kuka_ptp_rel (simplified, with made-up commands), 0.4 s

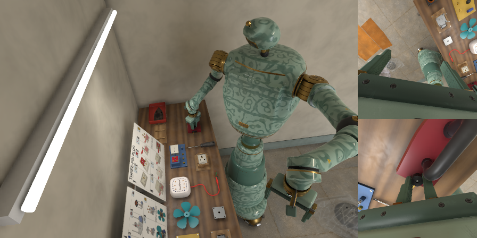R joints -41 25 11 120 55 -97 -56, 138 -379 905, -1 -1 -100, -100 2 1, 23. L joints 105 42 -95 62 139 -122 62, 548 364 1314, 0 0 -100, 0 -100 0, 110. Torso joints 536. Base. Camera 969 378 2037, -50 -54 -68, -66 74 -11

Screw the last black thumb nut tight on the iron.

R: PTP_REL {A1 4.65, A2 -15.20, A3 9.38, A4 -0.28, A5 -2.95, A6 -8.27, A7 34.15}
R: GRIP(12.4)
